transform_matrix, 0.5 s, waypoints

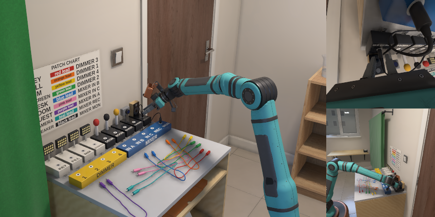R 927 172 74, 46 61 -65, -80 60 0, 26. Camera -711 1126 949, 76 -50 -41, -54 -84 2
matrix: -0.391 -0.797 0.460 0.927 -0.518 0.604 0.606 0.172 -0.761 -0.001 -0.649 0.074; gripper: 0.026

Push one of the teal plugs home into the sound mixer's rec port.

matrix: -0.534 -0.743 0.404 0.838 -0.593 0.669 0.447 0.204 -0.603 -0.002 -0.798 0.146
